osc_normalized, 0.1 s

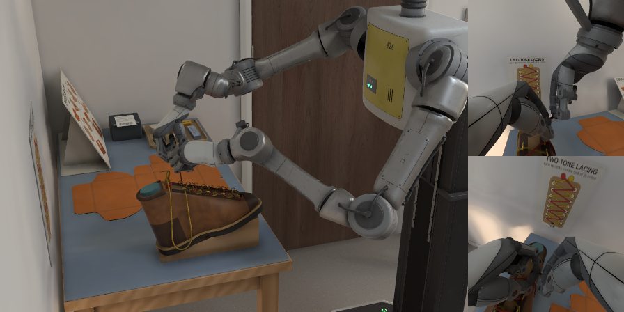R 696 -51 254, -18 32 -93, 98 0 -19, 0, tips 18 43 123, 19 58 123, 7 48 70, -11 46 62. L 697 -30 247, 37 -59 -72, -91 -7 -41, 0, tips 19 -44 123, 19 -58 123, 7 -47 74, -11 -43 66. Base. Camera 941 1406 935, -24 -88 -41, -96 27 -2

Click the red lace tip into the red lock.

[0.000, 0.000, 0.000, 0.000, 0.000, 0.000, 1.00, 0.000, 0.000, 0.000, 0.000, 0.000, 0.000, 0.000, 0.000, 0.000, 0.000, 0.000, 0.000, 0.000, 0.000, 0.000, 0.000, 0.000, 0.000, 1.00, 0.000, 0.000, 0.000, 0.000, 0.000, 0.000, 0.000, -0.001, -0.008, 0.000, 0.000, 0.000, 0.000, 0.000, 0.000]
